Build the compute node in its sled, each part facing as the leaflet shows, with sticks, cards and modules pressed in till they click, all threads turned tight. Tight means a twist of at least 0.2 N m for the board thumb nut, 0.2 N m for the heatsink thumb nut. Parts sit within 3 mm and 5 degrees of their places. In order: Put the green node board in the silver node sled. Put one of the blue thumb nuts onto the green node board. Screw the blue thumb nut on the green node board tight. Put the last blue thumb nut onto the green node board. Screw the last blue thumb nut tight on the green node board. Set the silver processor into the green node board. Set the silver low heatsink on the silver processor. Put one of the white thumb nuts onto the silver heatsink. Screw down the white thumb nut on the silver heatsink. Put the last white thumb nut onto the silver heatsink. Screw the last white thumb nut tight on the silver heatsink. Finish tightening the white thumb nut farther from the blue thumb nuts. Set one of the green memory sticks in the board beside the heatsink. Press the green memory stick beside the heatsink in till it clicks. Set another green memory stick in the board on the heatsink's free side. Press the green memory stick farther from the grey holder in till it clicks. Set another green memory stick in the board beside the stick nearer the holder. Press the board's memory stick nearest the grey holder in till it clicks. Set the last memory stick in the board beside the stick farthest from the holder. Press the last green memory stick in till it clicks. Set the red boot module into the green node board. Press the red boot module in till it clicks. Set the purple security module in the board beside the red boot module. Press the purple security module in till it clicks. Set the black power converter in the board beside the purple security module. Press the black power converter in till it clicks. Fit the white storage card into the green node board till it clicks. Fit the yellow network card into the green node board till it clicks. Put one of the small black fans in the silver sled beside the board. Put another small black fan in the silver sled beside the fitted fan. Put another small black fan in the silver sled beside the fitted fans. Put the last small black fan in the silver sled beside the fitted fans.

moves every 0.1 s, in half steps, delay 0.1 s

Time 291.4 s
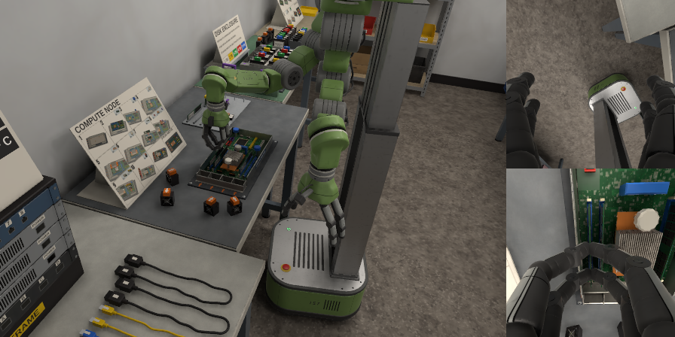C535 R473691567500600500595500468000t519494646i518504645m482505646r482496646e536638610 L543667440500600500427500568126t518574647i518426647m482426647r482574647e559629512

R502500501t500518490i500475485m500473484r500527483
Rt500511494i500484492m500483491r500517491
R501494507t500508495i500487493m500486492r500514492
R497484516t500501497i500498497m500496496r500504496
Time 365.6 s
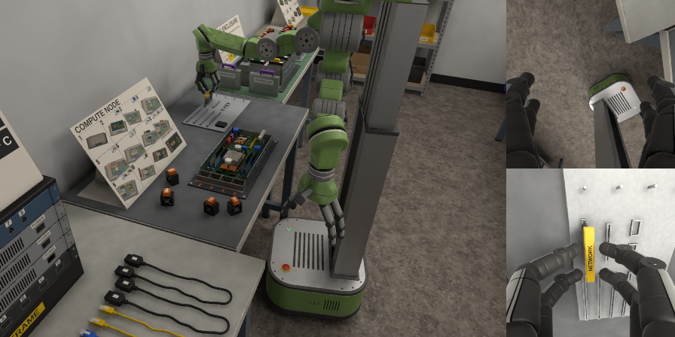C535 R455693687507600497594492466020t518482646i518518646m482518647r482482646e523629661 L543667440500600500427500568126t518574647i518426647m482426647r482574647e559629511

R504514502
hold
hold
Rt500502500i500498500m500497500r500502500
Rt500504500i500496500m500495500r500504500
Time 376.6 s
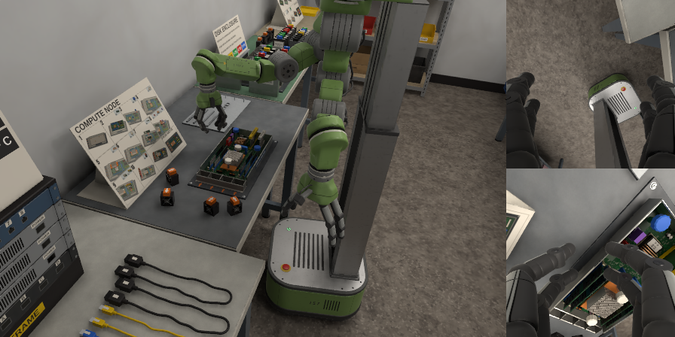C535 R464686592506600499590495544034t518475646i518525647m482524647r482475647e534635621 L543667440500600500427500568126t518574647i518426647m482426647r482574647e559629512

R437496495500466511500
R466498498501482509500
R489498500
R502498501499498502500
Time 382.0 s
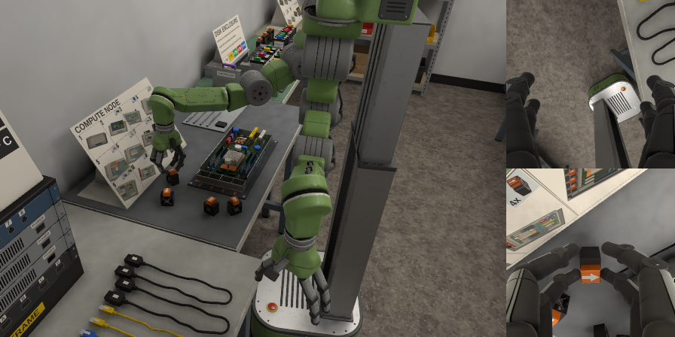C535 R435698538500600500578500563024t518480646i518520647m482519647r482480647e507633566 L526667388500600500426500568126t518574647i518426647m482426647r482574647e541629459

Rt500522489i500468483m500465481r500534482
R502488501t500518491i500474486m500467482
R502478501t500491504i500514506m500501500r500501500
R502476501t500490505
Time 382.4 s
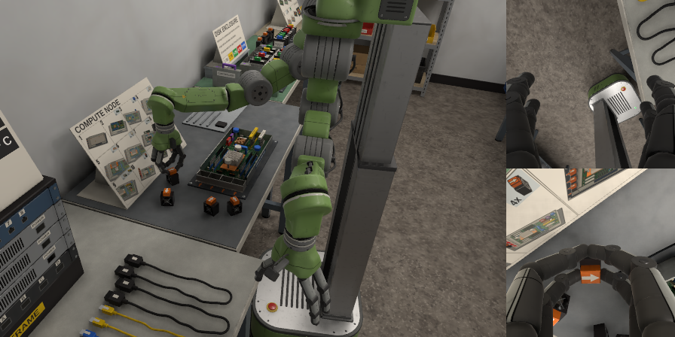C535 R435697538500600500578500563000t518492642i518503640m482517646r482482646e507633566 L526667388500600500426500568126t518574647i518426647m482426647r482574647e541629459

R503478503t500490504i500515506
R503484503r500502500
Ri500503501m500497500
R502498501t500501500i500500501
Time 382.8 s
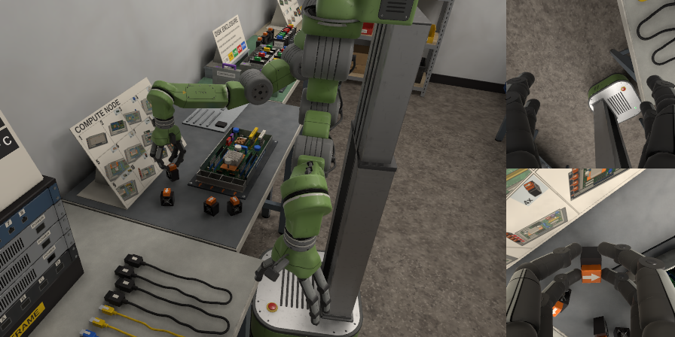C535 R435693538500600500578500563019t518482646i518517646m482520647r482481647e507632566 L526667388500600500426500568126t518574647i518426647m482426647r482574647e541629459

Rt500501500
Ri500499500m500496499r500503499
R502496501
R501482503m500496499r500504499
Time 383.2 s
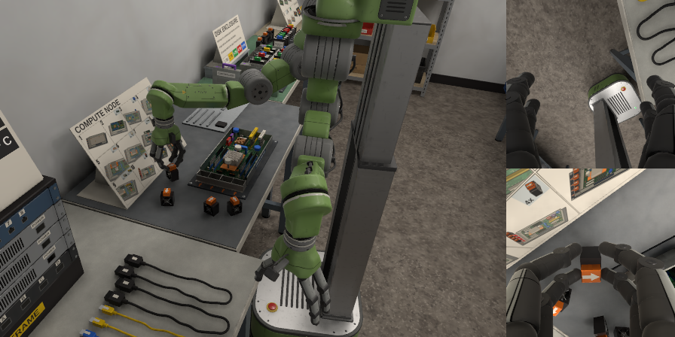C535 R435693538500600500578500563019t518483646i518517647m482519647r482481647e507632566 L526667388500600500426500568126t518574647i518426647m482426647r482574647e541629459

R506464502
R514438502500496500500m500495499
R529424498500492500500r500505499
R562444492500482500500m500495499
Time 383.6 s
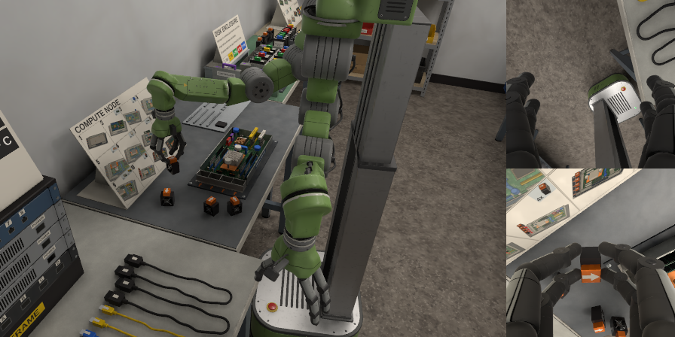C535 R436683538500600500577500564019t518483646i518517647m482519647r482481647e508631567 L526667388500600500426500568126t518574647i518426647m482426647r482574647e541629459

R593474486501474498500m500495498r500505498
R607492485501470498500
R609496484501470498500m500494498r500506498
R609500484501470498500m500494498
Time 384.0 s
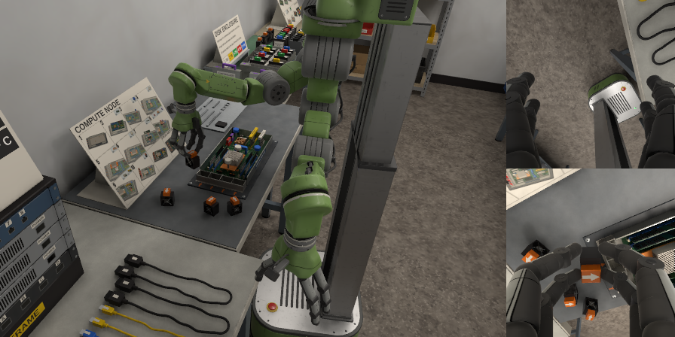C535 R456678535499600500563501577019t518483646i518517647m482519647r482481647e521633568 L526667388500600500426500568126t518574647i518426647m482426647r482574647e541629459

R607502485499468497500
R607502485499468497500
R607504485501470498500m500494497r500507498
R591522487502474496500
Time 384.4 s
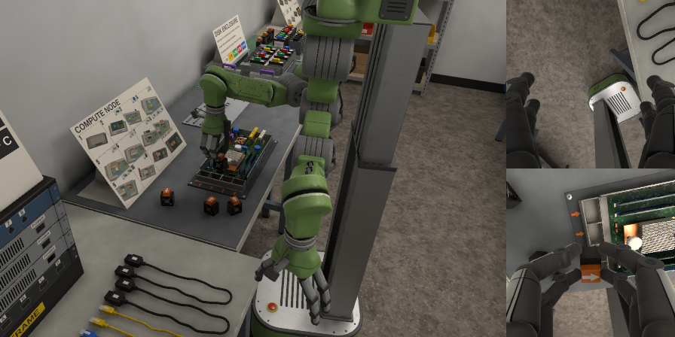C535 R478678532499600499544501590019t518483646i518517647m482519647r482481647e538637573 L526667388500600500426500568126t518574647i518426647m482426647r482574647e541629459

R569540491502480496500m500493498
R539546495m500493498
R515538500498496499500
R504522502r500508498
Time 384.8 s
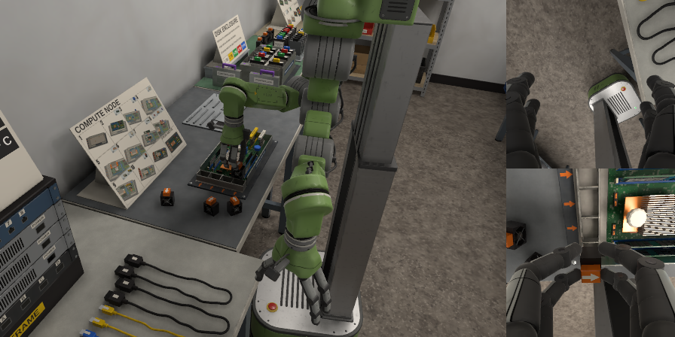C535 R491686530500600500533500594019t518483646i518517647m482518647r482481647e548641577 L526667388500600500426500568126t518574647i518426647m482426647r482574647e541629459

hold
hold
Rm500492498r500508497
hold
hold
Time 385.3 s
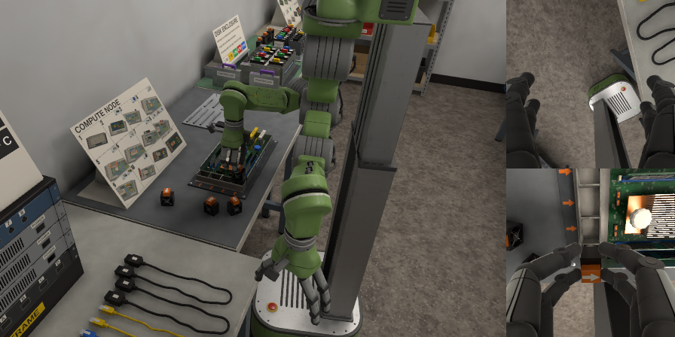C535 R491688530500600500533500594019t518483646i518517647m482519647r482482647e549642578 L526667388500600500426500568126t518574647i518426647m482426647r482574647e541629459

Rr500508497
Rm500491497
R502504501
R504512502
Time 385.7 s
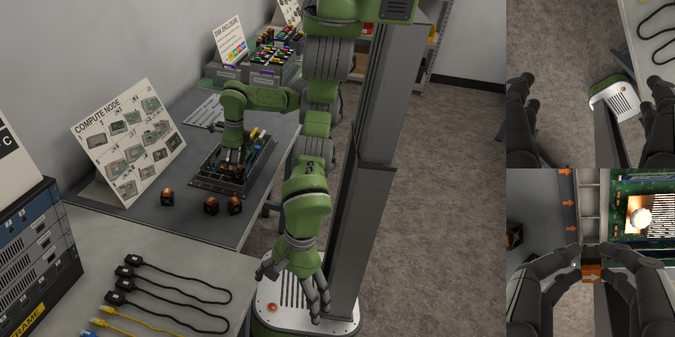C535 R491688530500600500533500594019t518483646i518517647m482519647r482482647e549642578 L526667388500600500426500568126t518574647i518426647m482426647r482574647e541629459

R503518503m500490497
R501520503r500509497
R502516501
hold
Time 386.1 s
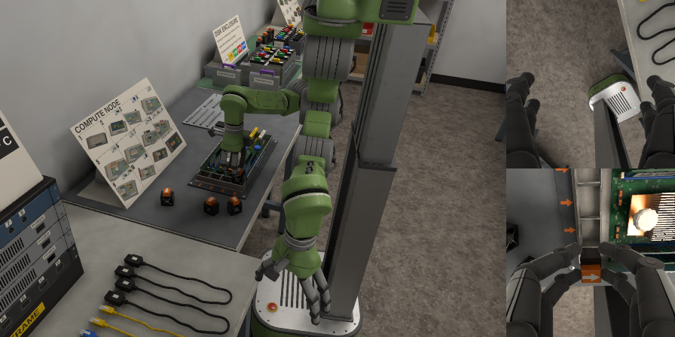C535 R491692530500600500533500594019t518483646i518517647m482518647r482482647e549644578 L526667388500600500426500568126t518574647i518426647m482426647r482574647e541629459

Rm500490497
hold
hold
R501508503
R501514503m500489497r500510497
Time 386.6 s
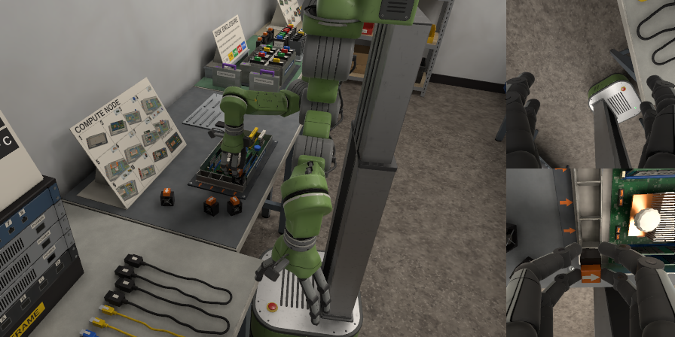C535 R491692530500600500533500594019t518483646i518517647m482518647r482482647e549644578 L526667388500600500426500568126t518574647i518426647m482426647r482574647e541629459

R501518503
R502516501
R502508501
hold
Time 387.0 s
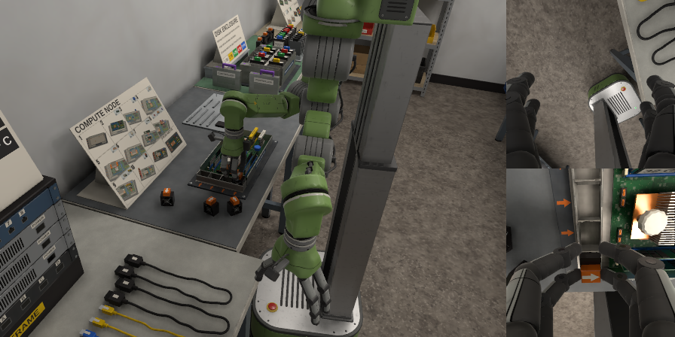C535 R491696530500600500533500594019t518483646i518517647m482518647r482482647e550646579 L526667388500600500426500568126t518574647i518426647m482426647r482574647e541629459

Rm500489496
hold
Rt500497501i500503500m500492497r500508497
Rt500493500i500507500m500497497r500503497
Ri500507500m500498497r500502497
Rm500499497r500501497
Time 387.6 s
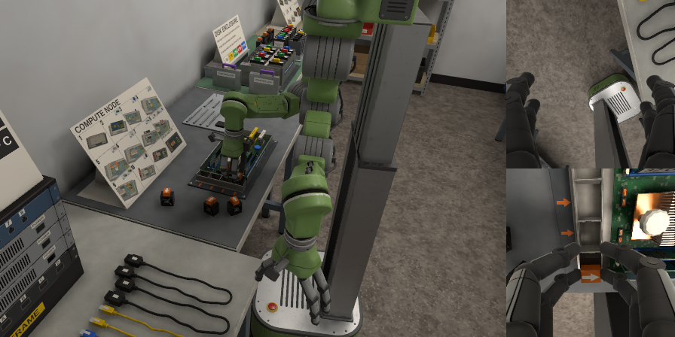C535 R491696530500600500533500594024t518480647i518519647m482518647r482481647e550646579 L526667388500600500426500568126t518574647i518426647m482426647r482574647e541629459

Rm500500498r500500498
Rm500501499r500500499
Rm500502500r500499500
R501486503m500502501r500498501
